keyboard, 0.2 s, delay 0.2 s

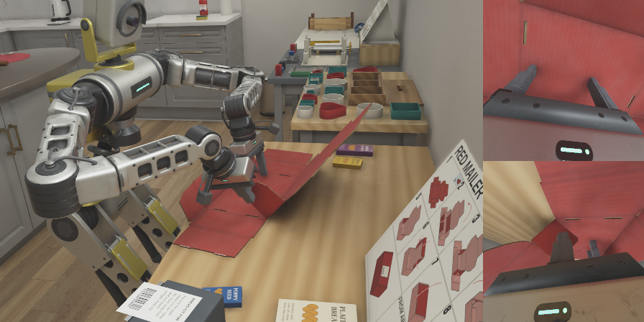R -9 502 940, 41 82 39, -88 25 41, 0. L 10 554 1140, 19 98 -9, -42 0 -91, 99. Base. Camera 570, -2 40 92, 100 5 0

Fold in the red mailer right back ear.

R> a39 r17 w11 k4 e1 j9
